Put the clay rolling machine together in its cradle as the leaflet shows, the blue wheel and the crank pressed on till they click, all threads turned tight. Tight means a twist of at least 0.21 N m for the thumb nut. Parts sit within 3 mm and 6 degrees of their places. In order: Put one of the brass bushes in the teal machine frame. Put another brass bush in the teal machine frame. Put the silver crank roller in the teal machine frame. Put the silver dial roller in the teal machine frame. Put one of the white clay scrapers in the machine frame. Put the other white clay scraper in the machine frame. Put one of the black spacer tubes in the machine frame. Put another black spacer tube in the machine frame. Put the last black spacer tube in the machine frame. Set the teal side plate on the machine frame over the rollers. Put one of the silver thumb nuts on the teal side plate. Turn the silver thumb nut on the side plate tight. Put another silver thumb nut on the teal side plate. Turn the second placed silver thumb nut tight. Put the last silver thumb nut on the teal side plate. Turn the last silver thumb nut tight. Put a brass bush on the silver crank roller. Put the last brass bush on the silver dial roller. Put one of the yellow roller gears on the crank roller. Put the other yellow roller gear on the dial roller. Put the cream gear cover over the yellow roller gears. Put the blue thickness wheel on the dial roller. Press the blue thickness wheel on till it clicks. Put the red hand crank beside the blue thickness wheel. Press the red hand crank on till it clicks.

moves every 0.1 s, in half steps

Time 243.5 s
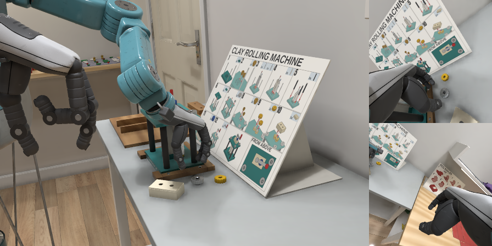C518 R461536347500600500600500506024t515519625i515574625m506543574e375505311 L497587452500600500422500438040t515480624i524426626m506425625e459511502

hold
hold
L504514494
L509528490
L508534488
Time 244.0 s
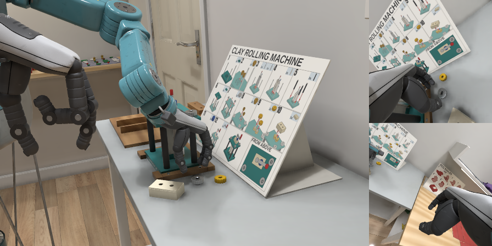C518 R461536347500600500600500506024t515519625i515574625m506543574e375505311 L498590451500600500422500438040t515480624i524426626m506425625e458513500

L507532491
L504528494
L501524497
L502514499
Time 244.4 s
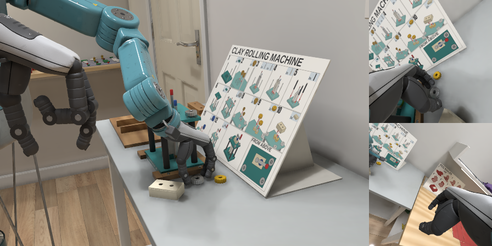C518 R461536347500600500600500506024t515519625i515574625m506543574e375505311 L499596450500600500422500438040t515480624i524426626m506425625e456516496

L500506500
hold
hold
Lt500497500i500503500m500503500
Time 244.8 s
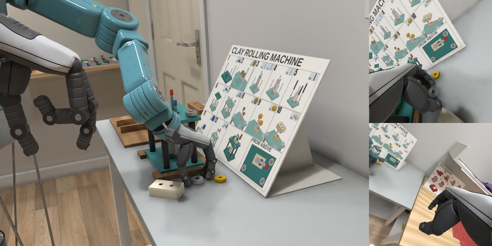C518 R461536347500600500600500506024t515519625i515574625m506543574e375505311 L499597450500600500422500438040t515480624i524426626m506425625e456517496

Lt500495500i500505500m500505500
Li500505500
Lt500496500i500505500m500505500
Lt500497500i500505500m500505500
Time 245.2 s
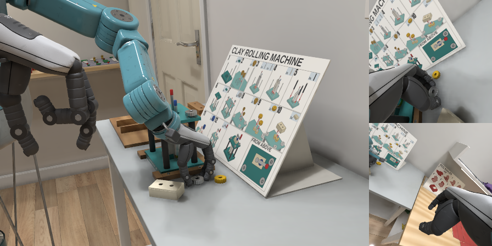C518 R461536347500600500600500506024t515519625i515574625m506543574e375505311 L499597450500600500422500438028t516475624i524432626m506432625e456517496

Lt500497500i500506500m501505500
Lt499497500i500506500m501505500
Lt499496500i500506500m500505500
Lt500498499i500502499m500501499
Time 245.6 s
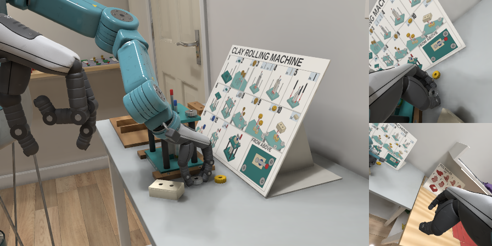C518 R461536347500600500600500506024t515519625i515574625m506543574e375505311 L499597450500600500422500438022t515474625i524438626m507436626e456517496

Lt501491498i499503498m500503498
Lt502485496i499506497m500505497
Lt502484496i499507498m499506498
L500496500i499508498m499507498
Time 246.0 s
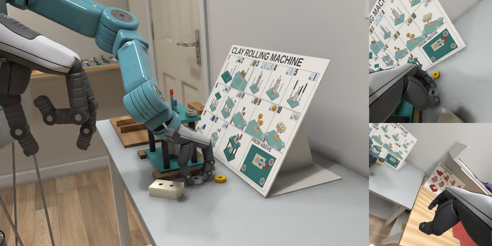C518 R461536347500600500600500506024t515519625i515574625m506543574e375505311 L499597450500600500422500438020t515472624i524437625m506436625e456517496

L500480500
L502460499e512474510
L502438499e517462517
L501418502e519458523
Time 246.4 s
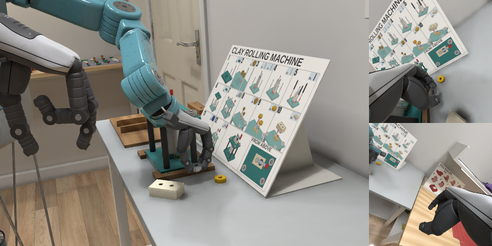C518 R461536347500600500600500506024t515519625i515574625m506543574e375504311 L499589450500600500422500438020t515472624i524437625m506437625e459512498

L494408507e519454531
L485404512e516452537
L473408523500506500500e512454549
L462414534500512500500e507456562
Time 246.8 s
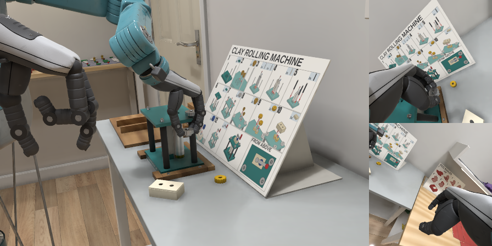C518 R461536347500600500600500506024t515519625i515574625m506543574e375505311 L494567454501600500420500440020t515472624i524437625m506437625e462502507

L451426547501514502500e499460569
L447436551501514502500
L448456548501514502500
L454478541501514502500
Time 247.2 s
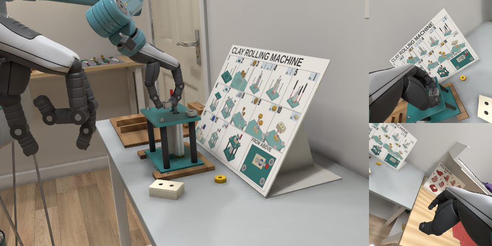C518 R461536347500600500600500506024t515519625i515574625m506543574e375504311 L485555463500600499415500448020t515472624i524437625m506437625e461495522

L471506526
L487524511
L496522501
hold
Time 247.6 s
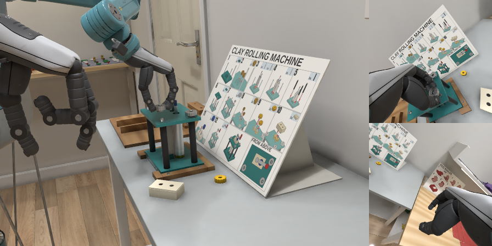C518 R461536347500600500600500506024t515519625i515574625m506543574e375504311 L481558466500600500413500451020t515472624i524437625m506437625e459496526

hold
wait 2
L502502499t503485496
L502506499
L502510499
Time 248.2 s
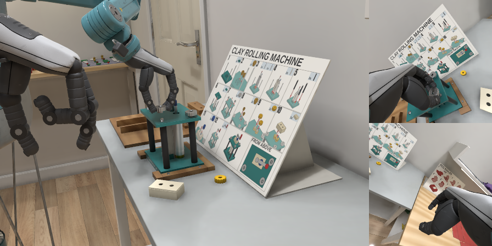C518 R461536347500600500600500506024t515519625i515574625m506543574e375504311 L481559466500600500413500451020t516472624i524437625m506437625e459497526

L502512499
L502512499
L500510500
L500508500
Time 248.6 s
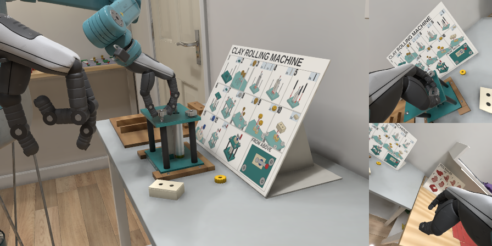C518 R461536347500600500600500506024t515519625i515574625m506543574e375504311 L481561466500600500413500451020t516472624i524437625m506437625e459498525

L500506500
L500506500
L500506500
L500504500e502498499
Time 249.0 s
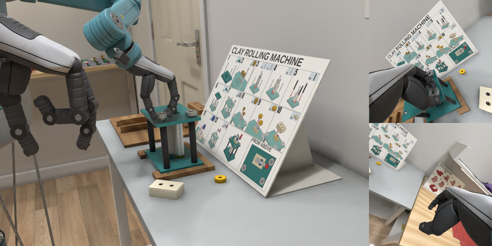C518 R461536347500600500600500506024t515519625i515574625m506543574e375504311 L481562466500600500413500451020t516472624i524437625m506437625e459499525

L500502500e504494499
hold
hold
hold
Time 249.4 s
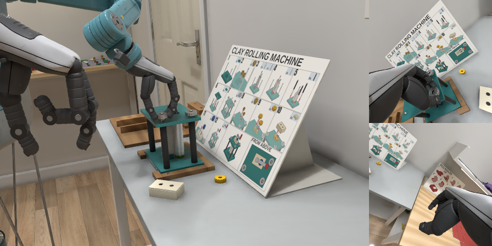C518 R461536347500600500600500506024t515519625i515574625m506543574e375505311 L481563466500600500413500451020t516472624i524437625m506437625e459498525

L498500501500508500500t501483495i498510497m500507497
L496502500500522500500
L497502499500556500500
L498502501500588500500e473468570
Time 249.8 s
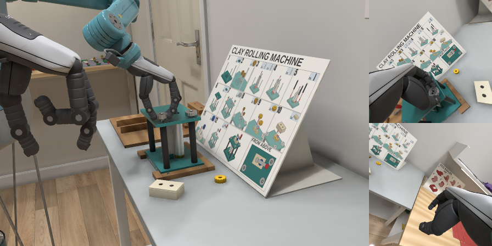C518 R461536347500600500600500506024t515519625i515574625m506543574e375505311 L481563466500600500405500470019t516471624i524437625m506437625e458497530

L496502501500604500500
L496502501500606500500e457462583
L497502503498608501500
L497502503499604503500
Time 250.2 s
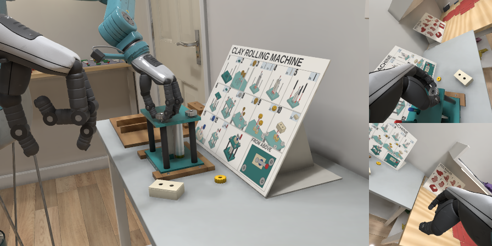C518 R461536347500600500600500506024t515519625i515574625m506543574e375505311 L481563466500600500416500555019t516471624i524436626m506436625e449488546

L497502503499588503500e488452520
L496502501498572501500
L496502501500566500500
L499500503500546500500
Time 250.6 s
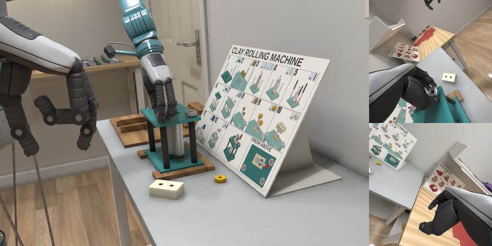C518 R461536347500600500600500506024t515519625i515574625m506543574e375505311 L481563466500600500452500588019t515470624i524437626m506435625e449478547

L501500502500520500500i498511496m500510496
hold
hold
Lt502485496i498511497m500509497
Lt501493499i499505499m500504499
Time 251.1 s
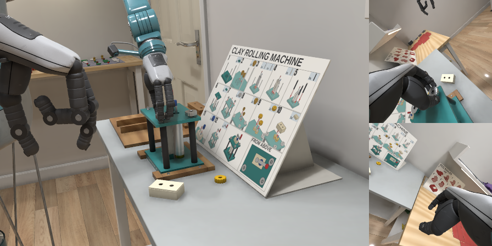C518 R461536347500600500600500506024t515519625i515574625m506543574e375505311 L481563466501600499460501592019t515471624i524437625m506436625e450475545

L499498503501494502500t499500500i500499500m499500500
L496498501501476502500t500501500m500499500
L498500501501454502500t500501500i500499500m500499500
L501500502500442500500t501502500i500498500m500499500
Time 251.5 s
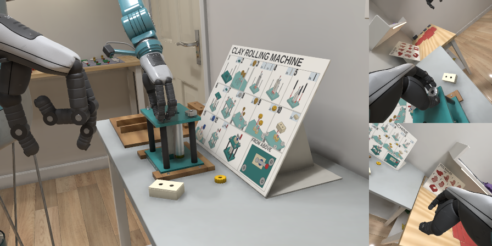C518 R461536347500600500600500506024t515519625i515574625m506543574e375505311 L480563466499600500445500584023t515472624i524435626m506433626e449480548

L501500502502432499500t500503500i500497500m500498499
L503500501502414499500t500504500i499494500m500496499
L502498499499398498500t500504500i499494499m500496499e527538459
L501498497499392498500i499497500m500498500
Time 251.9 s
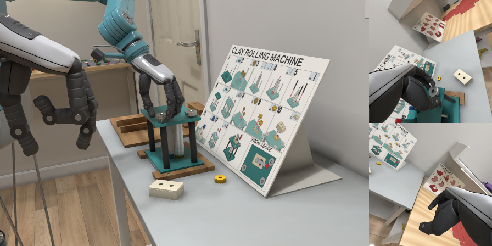C518 R461536347500600500600500506024t515519625i515574625m506543574e375505311 L481563467500600500407500537032t515476624i524429625m506429625e450489545

L501500497500392500500
L499502498500392500500i500501500e541538411
L499502498502392499500
L499504498503392501500e529528408
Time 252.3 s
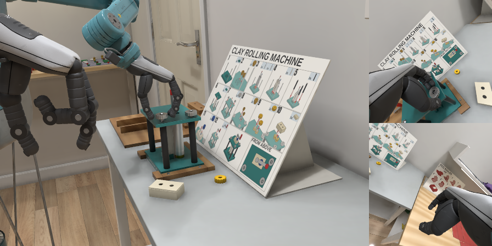C518 R461536347500600500600500506024t515519625i515574625m506543574e375505311 L481562466501600499409500458034t515477624i524428625m506428625e458498527

L497504499503408501500e524506422
L499502498502450499500
hold
L500500500501498502500
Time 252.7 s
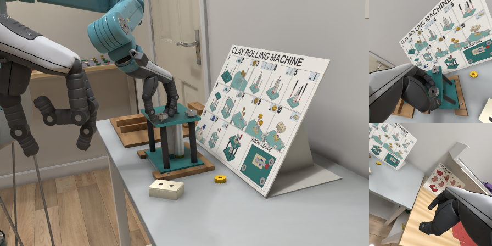C518 R461536347500600500600500506024t515519625i515574625m506543574e375505311 L481563466501600500435500424034t515478624i524429625m506428625e461499517

hold
hold
L500500500
Lt500499500i500501500m500501500
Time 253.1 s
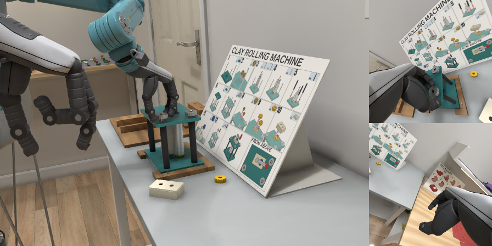C518 R461536347500600500600500506024t515519625i515574625m506543574e375505311 L481563466500600500435500424034t515478624i524429625m506428625e461499517

Lt500496500i500505500m500505500
L500500500500502500500
Lt500496500i500505500m500505500e503492501
L500500500499504498500t500496500i500505500m500505500
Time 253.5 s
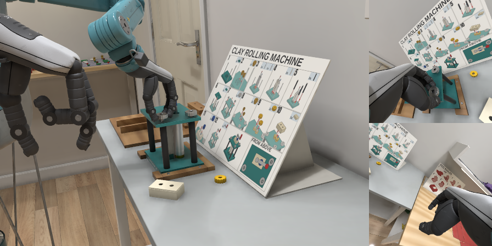C518 R461536347500600500600500506024t515519625i515574625m506543574e375505311 L481563466500600500434500425025t515474624i524433625m506433625e461498517

L500500500500510500500i500505500m500505500
L500500500500520500500t500499500i500501500m500501500
L500500500500546500500t501492498i499504498m500503498
L500500500500574500500t501485496i499507498m500506497e489472554
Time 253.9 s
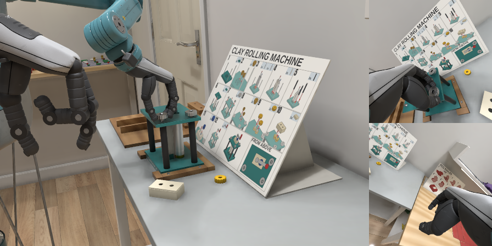C518 R461536347500600500600500506024t515519625i515574625m506543574e375505311 L481563466500600500417500444022t515472624i524435625m506436625e461496521

L500500500498588501500t501488497i499506498m500505498
L500500500498592501500t501487496i499508498m500506498e475466574
L500500500500592500500t501488497i499507498
L500500500500592500500t501486496i499508498e464468574
